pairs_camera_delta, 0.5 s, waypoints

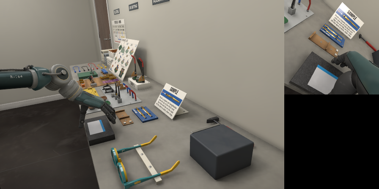R -173 105 741, 6 94 34, 94 -17 30, 96, tips 15 -12 123, 21 102 126, 4 106 125, -13 106 122, -28 105 102. Base. Camera 382, -7 -93 -35

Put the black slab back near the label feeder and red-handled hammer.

position x=+1 y=+19 z=+8 thumb thumb_x=+0 thumb_y=+0 thumb_z=+0 index index_x=+0 index_y=+4 index_z=-2 middle middle_x=+0 middle_y=+0 middle_z=+0 ring ring_x=+0 ring_y=+0 ring_z=+0 little little_x=+0 little_y=+0 little_z=+0 | base forward=+0 left=+0 turn_left=+0.0
